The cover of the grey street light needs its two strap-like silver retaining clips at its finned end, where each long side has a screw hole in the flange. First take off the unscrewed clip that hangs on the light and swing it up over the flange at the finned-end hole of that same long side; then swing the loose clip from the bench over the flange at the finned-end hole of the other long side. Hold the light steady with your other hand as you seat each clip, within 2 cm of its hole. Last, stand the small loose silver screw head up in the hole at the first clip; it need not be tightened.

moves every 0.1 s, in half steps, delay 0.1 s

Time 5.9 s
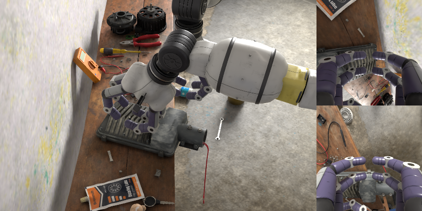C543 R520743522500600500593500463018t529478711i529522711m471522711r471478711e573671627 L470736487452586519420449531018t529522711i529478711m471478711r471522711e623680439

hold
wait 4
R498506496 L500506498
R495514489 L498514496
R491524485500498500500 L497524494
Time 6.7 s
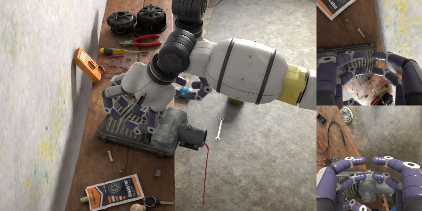C543 R520743522500600500593500463018t529478711i529522711m471522711r471478711e573671627 L470736487452586519420449531018t529522711i529478711m471478711r471522711e623680439

R490532481 L497528494
R490534479500498500500 L497524494500498500500
R492534481 L499520494
R493530485 L498514496
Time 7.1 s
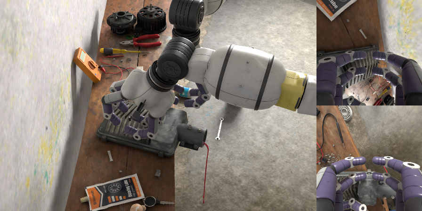C543 R518749518500600500593500464018t529478711i529522711m471522711r471478711e572675623 L470741486452586519420449531018t529522711i529478711m471478711r471522711e622682437

R495524489 L498508498
R497518494e499502494
R498510498500500500500 L500502500
hold
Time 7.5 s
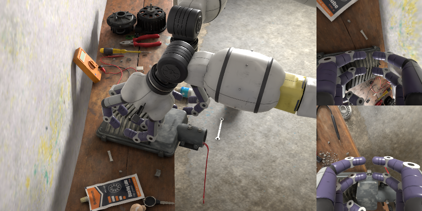C543 R517755516500600500593500464018t529478711i529522711m471522711r471478711e571677620 L469743485452586518420449531018t529522711i529478711m471478711r471522711e622683437

R500502500
hold
hold
hold
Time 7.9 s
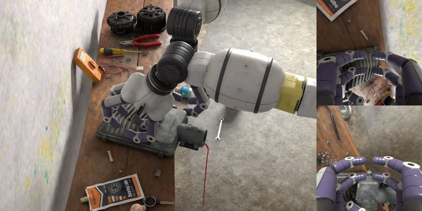C543 R517756516501600500593500465018t529478711i529522711m471522711r471478711e571677620 L469744485452586518420449531018t529522711i529478711m471478711r471522711e622683437

hold
hold
R500504500
hold
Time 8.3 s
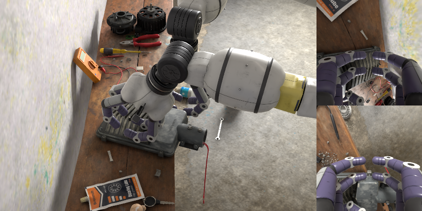C543 R517755516500600500593500465018t529478711i529522711m471522711r471478711e571677620 L469744485452586518420449531018t529522711i529478711m471478711r471522711e622683437

R500506500
R500498500
hold
hold
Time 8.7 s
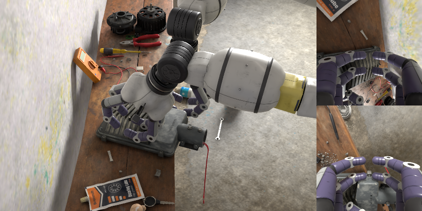C543 R517756516500600500593500465018t529478711i529522711m471522711r471478711e571678620 L469744485452586518420449531018t529522711i529478711m471478711r471522711e622683437

Rr500500499
hold
hold
R500498498
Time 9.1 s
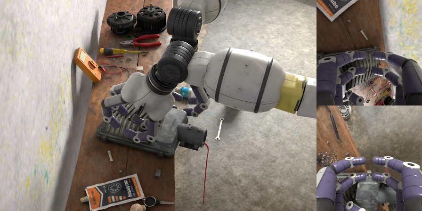C543 R517756516500600500593500465018t529478711i529522711m471522711r471478710e571677620 L469744485452586518420449531018t529522711i529478711m471478711r471522711e622683437

R500494498r500500501 L500498500500500502500
hold
hold
hold
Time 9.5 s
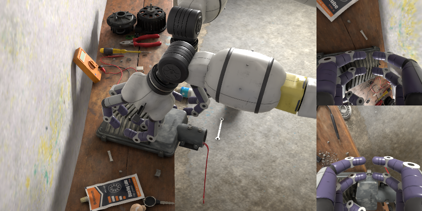C543 R517755515500600500593500465018t529478711i529522711m471522711r471478711e571677620 L469743485451585518420448531018t529522711i529478711m471478711r471522711e622683436

hold
Rt500505500i500495500m500495500r500505500
L500502500
Rt500505500i500495500m500495500r500506500
Rt500504500i500495500m500495500r500506500
